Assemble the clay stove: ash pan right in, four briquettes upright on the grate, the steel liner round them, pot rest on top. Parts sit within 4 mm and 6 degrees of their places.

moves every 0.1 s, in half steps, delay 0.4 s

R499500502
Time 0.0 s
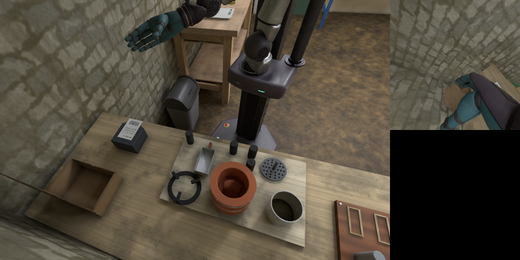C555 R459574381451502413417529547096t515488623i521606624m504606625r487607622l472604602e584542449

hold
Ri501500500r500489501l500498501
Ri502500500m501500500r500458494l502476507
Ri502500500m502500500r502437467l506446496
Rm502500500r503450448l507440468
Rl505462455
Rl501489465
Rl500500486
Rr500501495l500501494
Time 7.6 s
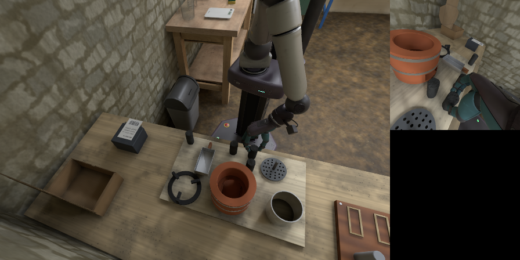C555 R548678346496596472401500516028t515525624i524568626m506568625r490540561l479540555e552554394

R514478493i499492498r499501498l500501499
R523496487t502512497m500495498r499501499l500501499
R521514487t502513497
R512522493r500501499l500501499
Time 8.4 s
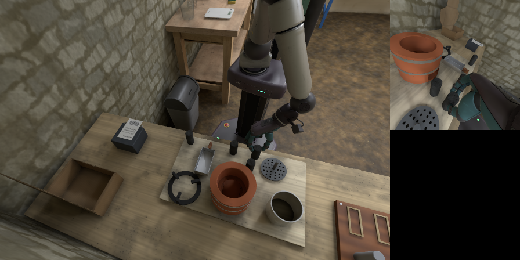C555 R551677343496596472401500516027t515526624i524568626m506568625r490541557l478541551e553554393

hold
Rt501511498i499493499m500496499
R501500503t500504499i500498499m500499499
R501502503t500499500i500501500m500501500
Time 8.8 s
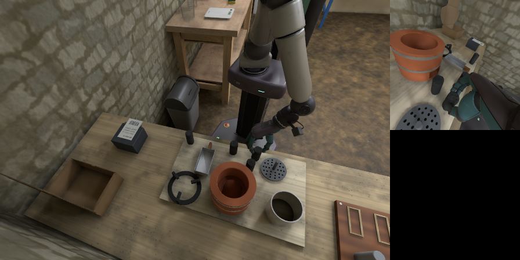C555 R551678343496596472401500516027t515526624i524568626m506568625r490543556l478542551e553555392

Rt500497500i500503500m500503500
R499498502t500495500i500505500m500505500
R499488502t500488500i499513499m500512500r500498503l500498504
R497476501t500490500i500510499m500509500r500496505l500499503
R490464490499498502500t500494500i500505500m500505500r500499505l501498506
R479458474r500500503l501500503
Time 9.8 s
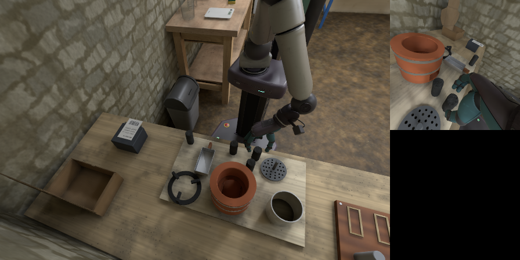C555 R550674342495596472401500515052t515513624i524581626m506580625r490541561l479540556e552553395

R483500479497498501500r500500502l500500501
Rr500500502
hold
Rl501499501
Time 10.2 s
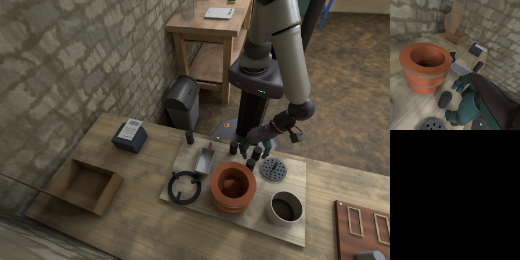C555 R543672332495596472401500515052t515513624i524580626m506580625r490541564l478540558e549554394

hold
hold
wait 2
R501498503
hold
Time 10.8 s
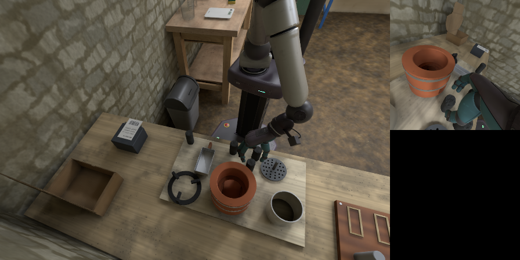C555 R543672331495596471401500514052t515513624i524580626m506580625r490541566l479539560e549554393

hold
R501514503t500505500i500495500m500495500
R499528504
R498538503t500505500i500495500m500495500
R498532503t500504500i500494500m500496501
R498520503t500504500i500494500m500496501
R501508503t500504500i500494500m500495500
Rt500505500i500494500m500494500
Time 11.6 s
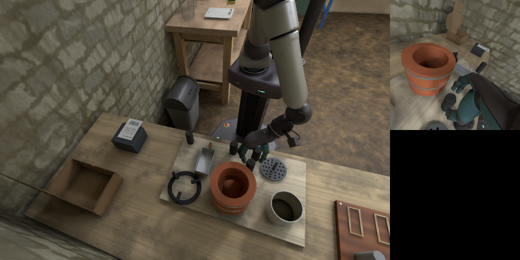C555 R543676331495596471401500514043t515518625i524575626m506575625r490541566l479539560e549556391

R501500503t500505500i500494500m500494500
Rt500500499i500498500m500494500
Rm500494499
R499500502501500498500t501507499i499495499m500498499
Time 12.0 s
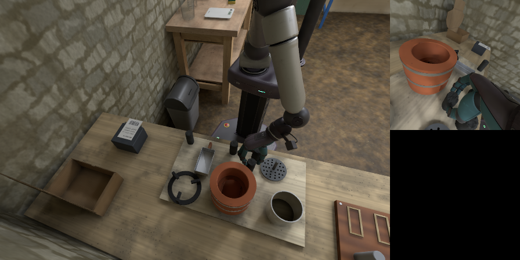C555 R543678331495596471401500514032t515522625i524568626m506569626r490541566l479539560e549558389

Rt501514498i499493498m500498498r500500497l500500498
Rt501513498l501500497
R499498504t501512498i499493498m500496498r500500497
R501494503500502500500r500500497l501501497
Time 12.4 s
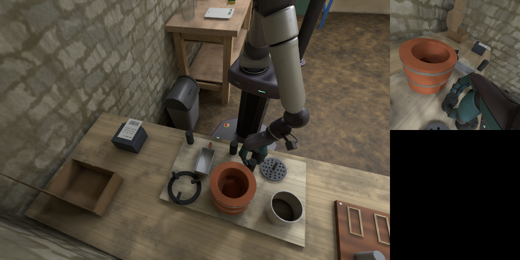C555 R543679331495596471401500514029t515521624i524566626m506565626r490541566l479539560e549558388

R500482500499514502500r500500497
R503468492499530502500m500496499r500500497l500500498
R509466480500542500500r500500497l500500498
R514476468500546500500
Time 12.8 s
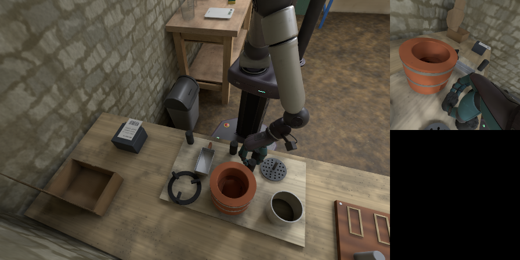C555 R543679331496596471401500515027t515524624i524567626m506566625r490541562l479539556e548558389

R516496462500548500500r500501497l500501498
R516512462500546500500
R511524473500542500500
R506528487500536500500t501514497i499491498r499501499l500501499
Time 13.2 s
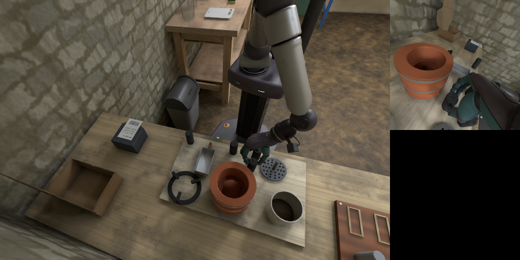C555 R543674328490596473406500535027t515524624i524567626m506566625r490540559l479540554e549559386

R502522497t501515496m500495498
R501510503498512499500t501511498i499492498m500496499r499501499l500501499
Ri498492498r500501499
hold
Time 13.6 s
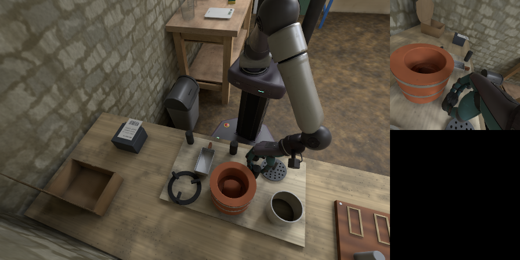C555 R546677322483596477419499558027t515524624i524567626m506566625r490541557l479541552e551568378

hold
R499500502t501509498i499494498m500497499
Rt500503500i500498500m500499500
Rt500499500i500501500m500501500
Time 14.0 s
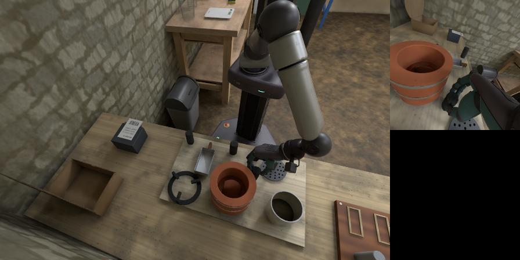C555 R546678322482596477422500562027t514524624i524566626m506565625r490543556l478542551e551569376

R501498503500498500500t500497500i500503500m500503500
R501490503500496500500t500495500i500505500m500505500
R498476506500492500500t500488500i500515499m500515500r500499504l500498504
R490460518500484500500t501492500i500511500m500512500l500499503
R480452537500476500500t501496500r500498507l501498505
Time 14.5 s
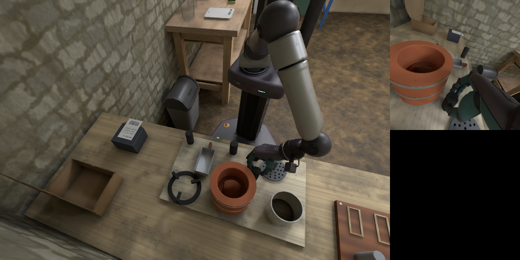C555 R545679322482596477422500562030t514522625i524568626m506566626r490543556l478542551e551569376

R465458563500468500500i499500500r500499504l500500503
R453468584500462500500r500500504l500500503
R445480598500460500500t500501500r500500502l500500502
R443488602502458501500r500500502e496438599
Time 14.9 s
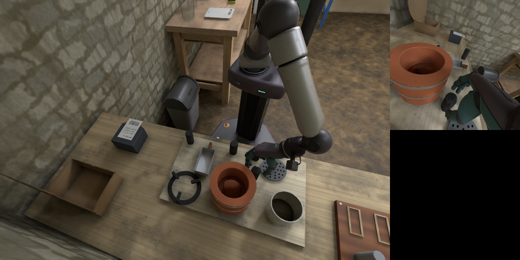C555 R545674323484596476418500557053t515513625i524581626m506580626r490541559l478540554e550564381

R447496597502462501500r500500502l501500501e501448590
R452502588502466501500r500500502l501500501e503460577
R465510566500474500500
R478516543501480498500l500499501
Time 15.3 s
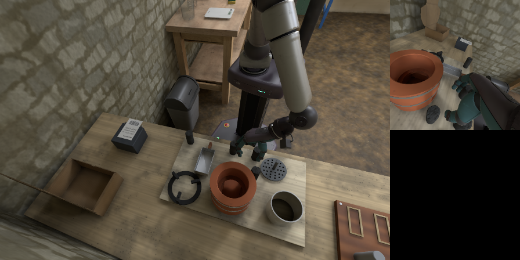C555 R537669337489596473407500537052t515513625i523580626m506581626r490541564l478540558e547552398

R490514522
hold
hold
R499498502
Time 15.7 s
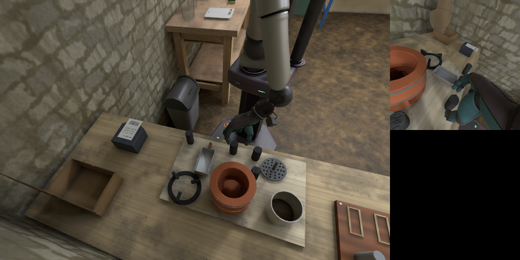C555 R530670351495596472402500518052t515514625i523580626m506581626r490541566l479540559e548547408

hold
R499500502t500505500i500495500m500495500
R497514501
R496528499t500505500i500495500m500495500
R496536499t500505500i500494500m500494500
R497534501t500505500i500494500m500495500
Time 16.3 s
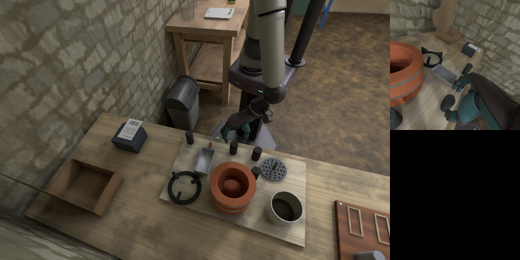C555 R529672353496596472401500515051t515514625i523580626m506580626r490540566l478539560e547547408

R498520503t500505500i500494500m500494500
Rt500505500i500494500m500494500
Rt500505500i500494500m500494500
R501500503t500502499i500498499m500499499
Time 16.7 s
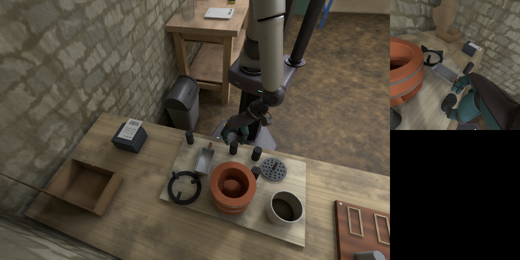C555 R528676352496596472401500515037t515520625i523572626m506573626r490540566l478539560e546550402

Rt500507498i500497499m500498499r500500499
Rt501513497i499495498m500496498r500500497l501500497
Rt501516496i499492498m500493498
Rr500500497
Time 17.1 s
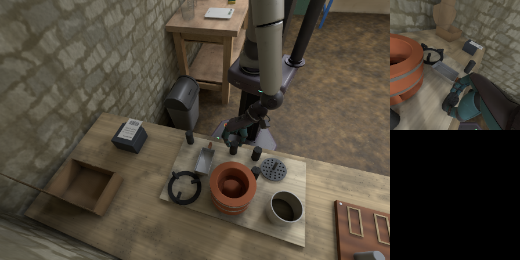C555 R528678352496596472401500515029t515523625i524567626m506567626r490540566l478539560e546550401

Rr500500497l501501497
R498496503i499492498r500500497
R491482503r500500497l500500498
R478464504r500500497l500500498
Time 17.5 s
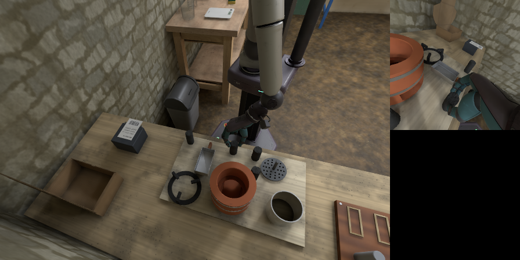C555 R528678352496596472401500515028t515525624i524567625m506568625r490540564l479539557e545550401

R449448504
R421440507r500501497l500501498
R395438506
R385442506
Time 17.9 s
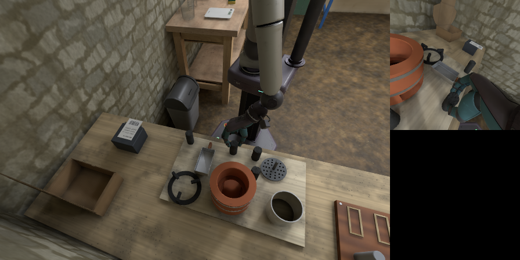C555 R527677352496596472401500515027t515525624i524567625m506568625r490540560l479539554e546549404

R377450506499500502500t502514497m499492497r499501499l500501499
R377464506
R382500507
R393536507m500493498r500502499
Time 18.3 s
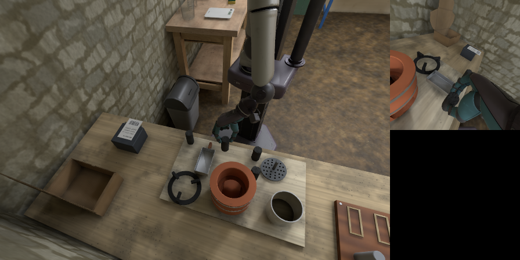C555 R514667353496596472401500515027t515525624i524567625m506568625r490541557l479540552e545544415

R423568506
R456582504
R483572503
R496552502
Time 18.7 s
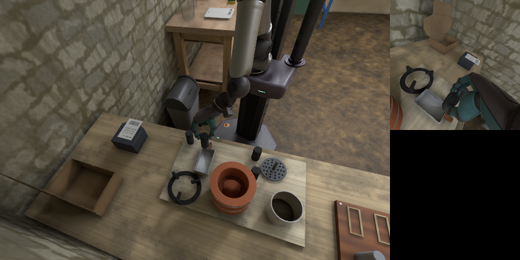C555 R493663353496596472401500515027t516525624i524567625m506567625r490542556l478541551e539545416

R501526503
hold
hold
hold
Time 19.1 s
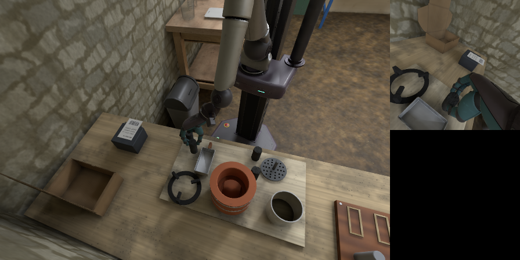C555 R484676354496596472401500515027t516525624i524567625m506567625r490543556l478541551e531552407

Rt501507499i499496499m500497499
R501502503t501500500i500499500m500499500
Rt500498500i500502500m500502500
R501498503t500496500i500504500m500505500
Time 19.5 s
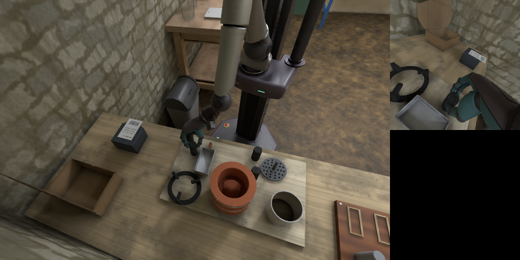C555 R485678354495596472401500515027t516525624i524567625m506567625r490543556l478541551e531552406

R502488501500502500500t499493500i500509500m500509500r500499502l500499502
R503474502498504499500t499495500r500496504l501497503
R519460508497508501500m500504500r500499505l501498505
R540454515496512499500i500501500r500499503
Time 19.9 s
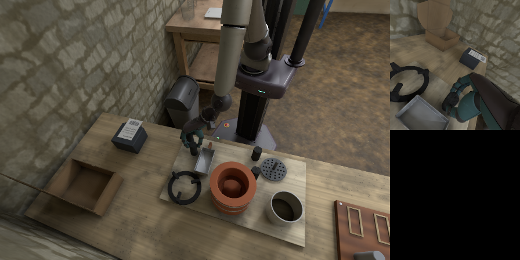C555 R485678354495596472401500515032t516522625i524569626m506569625r490543556l478541551e531552406

R572470525494516501500r500501504
R590496532494518501500r500501503l500500502
R585534531494518501500r500500503
R564560524496516502500t500501500l500500502
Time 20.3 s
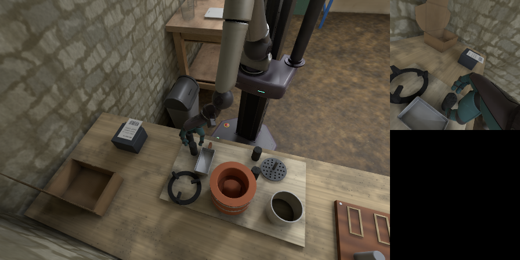C555 R487673355494595471402500519044t515517625i524577626m506576626r490541561l479539556e535549410

R536564515497512501500
R517552507497508501500r500499501l500500502
R505528503r500499501
R501512503r500499501
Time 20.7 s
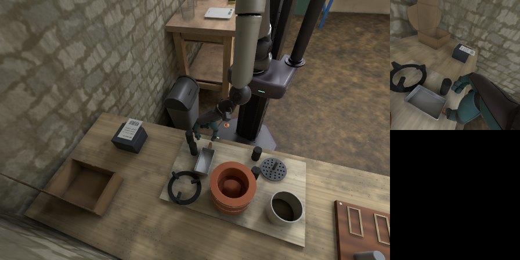C555 R501676359490594468404500529045t515517625i524576626m506576626r490541564l478539558e539549407

Rr500500501
hold
hold
R499518502500502500500t500512500i500488500m500488500
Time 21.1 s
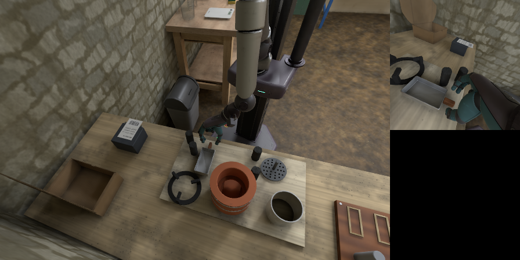C555 R503683360489594468406500533044t515518625i524576626m506576626r490540565l478539560e537553400

R499538502t500508499i499495499m500496499r500500499l501500499
R500550500t500503500i499495500m500496500r499500500l501500500
R500546500t500504500i500495500m500495500r500500501
R500530500t500503500i500496500m500495500r500500501
R501514503t500504500i500496500m500495500
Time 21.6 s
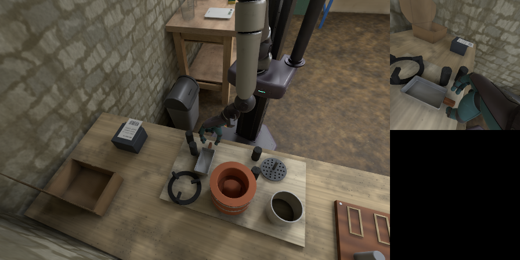C555 R503686360488594468406500533029t515525624i524569626m506569625r490540566l478539560e536555398

Rt500510497i499494498m500495498r500500499l500500499
Rt501520493i499489497m500490496r500500497l500500497
Rt502522492i499489496m500489495l501500497
Rt499492503i501504502m500504502r500500501l500500501
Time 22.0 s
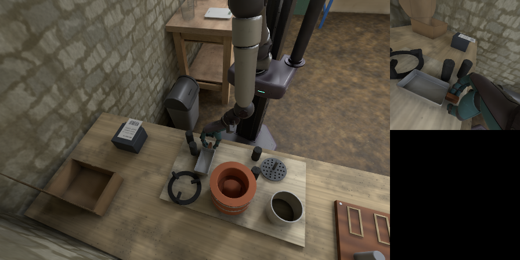C555 R503692359488594468406500534022t515528624i524565625m506565625r490540566l479539560e533560392

Rt500500503i498493499m498492498
Rt501511500i497488495m498488493
Rt502517497m499488493
Rt503523493
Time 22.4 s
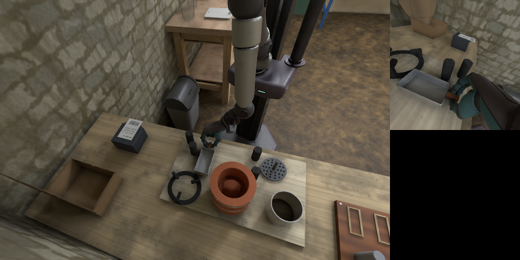C555 R503692360488594468406500534009t516537622i523560624m506561624r490540564l479539558e533560392

Rt502523493m500493497
Ri499492497
Rt501521493
Ri499490496m501492496
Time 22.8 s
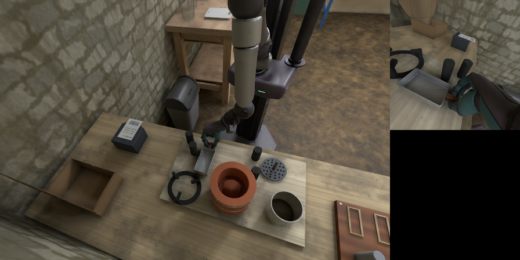C555 R503692360489594468406500533007t515534626i521556623m504556621r490540566l479539560e533560392

Rt500520493
hold
hold
R508488517497496501500
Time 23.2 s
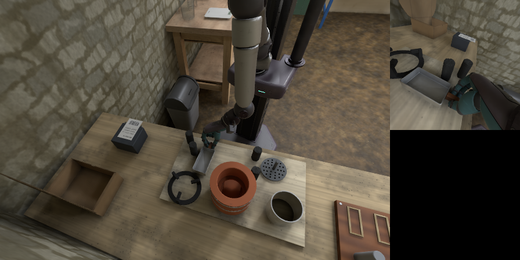C555 R503692360489594468406500533007t514535626i520558623m503556622r490540566l479539560e533560392

R519476532493492500500
R546466543490484500500
R570466540487480498500
R594476522486476500500
R601488504484476499500
R606500487484476499500
R600506481484478499500
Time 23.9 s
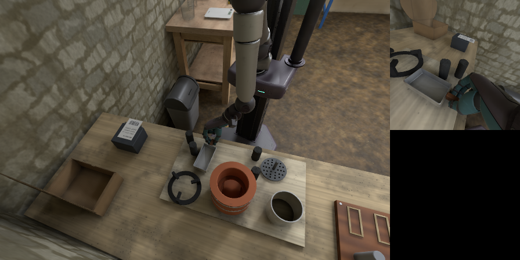C555 R508688364490593464404501528006t515535626i520558623m503555621r490540566l479539560e537555397

R581510485488482499500
R557510490491486499500
R531508497
hold
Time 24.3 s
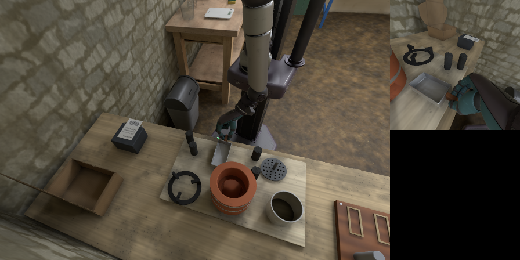C555 R526686364497589454401503514006t515535626i520558623m503555621r490540566l479539560e542556394

hold
hold
hold
hold
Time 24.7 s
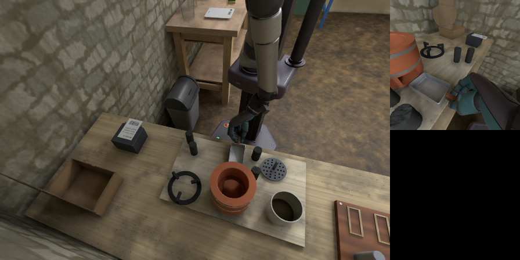C555 R536688362501587450400504506006t515535626i520558623m503555621r490540566l479539560e544559389

hold
R497498501
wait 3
R498498503497500501500
R494500501493498503500
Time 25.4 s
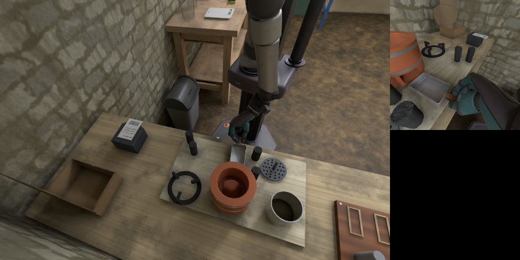C555 R536688362501587450400504506006t515535626i520558623m503555621r490540566l479539560e544559389

R494502498489494502500
R492502494486492503500
R492502494484490502500
R492502494486492503500
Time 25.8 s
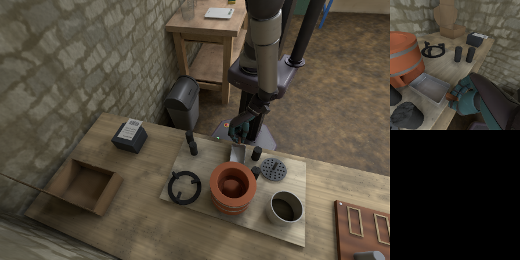C555 R535688362501586449400504505006t515535626i520558623m503555621r490540566l479539560e543559389

R492502494490494500500
R491500492
R491498492
R491498492
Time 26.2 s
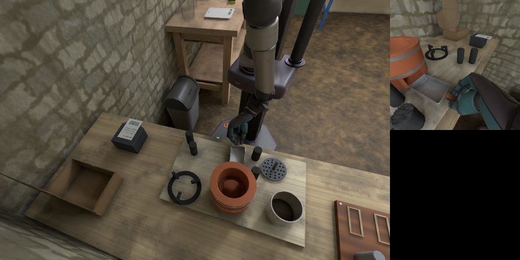C555 R534689360502582443400503500006t515535626i520558623m503555621r490540566l479539560e541563385

R491498492499500502500
R489498488
R501498503500500500500
R503498502498500499500
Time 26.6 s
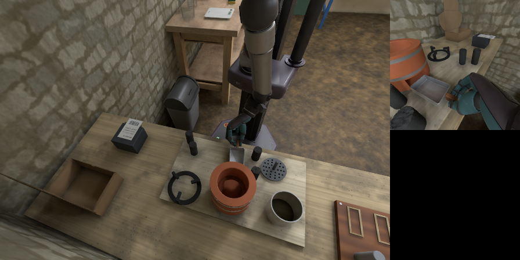C555 R533689358503581441400503499006t514535626i520558623m503555621r490540566l479539560e540564385

R505500503
hold
hold
hold
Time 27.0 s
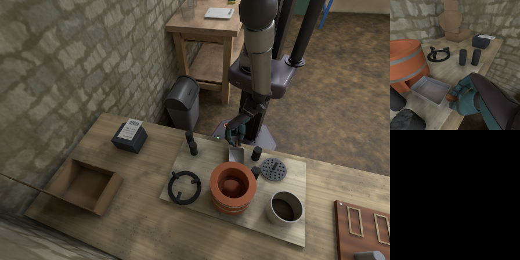C555 R532689358503581441400503499006t513535626i520557623m503555621r490540566l479539560e540563385

R504498512499500502500
R505498521
R508498527
R506498526
R505498518
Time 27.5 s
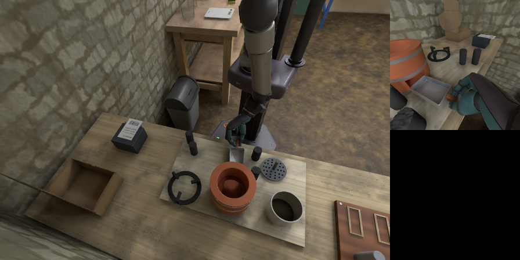C555 R532689358503580441400503499006t513535626i520557623m503555621r490540566l479539560e540564384

hold
hold
hold
hold
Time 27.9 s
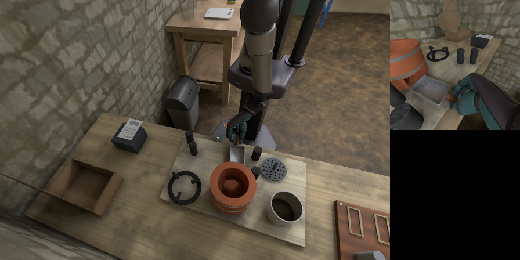C555 R534689362503580441400502499006t513535626i520557623m503555621r490540566l479539560e540565383

hold
R501498503
R502500504
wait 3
R499498502
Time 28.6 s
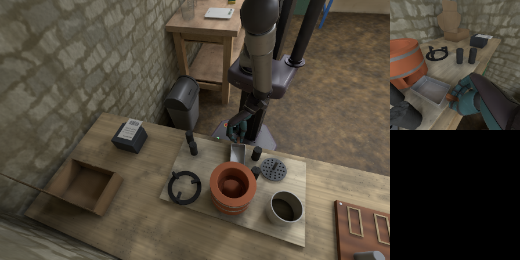C555 R534689362503580441400502499006t513535626i520557623m503555621r490540566l479539560e540565383

R498498499496500499500
R499496494493502500500
R498498492488502499500
R498498489488502499500
R498498489488502499500
R495498489
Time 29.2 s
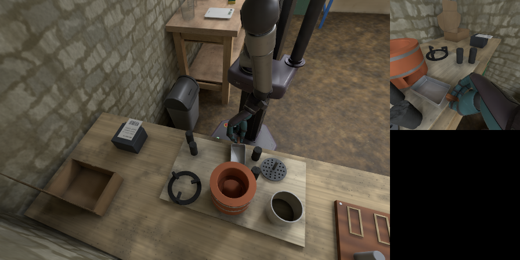C555 R534689362503580440400503499006t513535626i520557623m503555621r490540566l479539560e540566382

R494498491494500501500
R491496492
R491498492
R490498490
